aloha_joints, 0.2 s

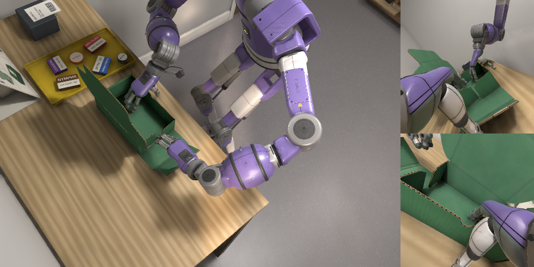R joints 63 17 -63 111 11 -89 55, 450 38 18, -2 0 -100, 97 22 -2, 96, tips 16 -12 123, 21 104 125, 4 107 125, -12 107 122. L joints 79 74 -76 82 157 -59 -105, 458 290 73, 12 -45 -88, -24 85 -47, 96, tips 16 13 123, 21 -106 124, 4 -106 125, -13 -107 122. Torso joints 406. Base. Camera 758 765 1201, -32 -39 -87, -88 45 13
[1.371, 1.283, -1.320, 1.437, 2.737, -1.026, -1.830, 1.00, 0.016, 0.013, 0.123, 0.021, -0.106, 0.124, 0.004, -0.106, 0.125, -0.013, -0.107, 0.122, 1.094, 0.302, -1.106, 1.944, 0.184, -1.549, 0.955, 1.00, 0.016, -0.012, 0.123, 0.021, 0.104, 0.125, 0.004, 0.107, 0.125, -0.012, 0.107, 0.122, 0.406, 0.000, 0.000, 0.000]

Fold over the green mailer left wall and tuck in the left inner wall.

[1.372, 1.281, -1.320, 1.433, 2.736, -1.028, -1.828, 1.00, 0.016, 0.012, 0.123, 0.021, -0.106, 0.124, 0.004, -0.106, 0.125, -0.013, -0.107, 0.122, 1.094, 0.296, -1.101, 1.915, 0.224, -1.548, 0.940, 1.00, 0.015, -0.012, 0.123, 0.021, 0.106, 0.124, 0.006, 0.101, 0.127, -0.012, 0.107, 0.122, 0.406, 0.000, 0.000, 0.000]
